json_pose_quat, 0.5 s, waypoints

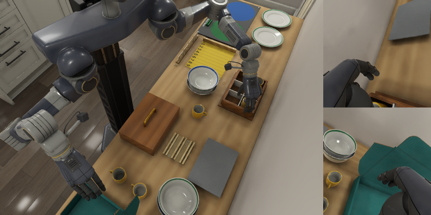R 377 -400 1128, 0 0 -100, 100 0 0, 96, tips 15 -12 123, 21 106 124, 4 106 125, -13 107 122, -28 104 102. L 517 315 963, 0 0 -100, -84 54 0, 82, tips 15 2 125, 24 -95 126, 6 -95 126, -10 -41 61, -22 -40 55. Base. Camera 690 -391 1877, -38 38 -84, 70 72 0
{"right": {"position": [0.377, -0.400, 1.128], "rotation": [0.001, -0.707, -0.707, 0.001], "gripper": 0.096, "thumb": [0.015, -0.012, 0.123], "index": [0.021, 0.106, 0.124], "middle": [0.004, 0.106, 0.125], "ring": [-0.013, 0.107, 0.122], "little": [-0.028, 0.104, 0.102]}, "left": {"position": [0.517, 0.315, 0.963], "rotation": [0.001, -0.478, 0.878, -0.001], "gripper": 0.082, "thumb": [0.015, 0.002, 0.125], "index": [0.024, -0.095, 0.126], "middle": [0.006, -0.095, 0.126], "ring": [-0.010, -0.041, 0.061], "little": [-0.022, -0.040, 0.055]}, "base": [0.000, 0.000, 0.000]}

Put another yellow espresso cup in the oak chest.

{"right": {"position": [0.377, -0.401, 1.128]}, "left": {"position": [0.473, 0.131, 0.972], "rotation": [0.002, -0.395, 0.919, 0.002], "gripper": 0.083, "index": [0.024, -0.096, 0.125], "middle": [0.006, -0.096, 0.126], "ring": [-0.010, -0.040, 0.066], "little": [-0.022, -0.040, 0.059]}}
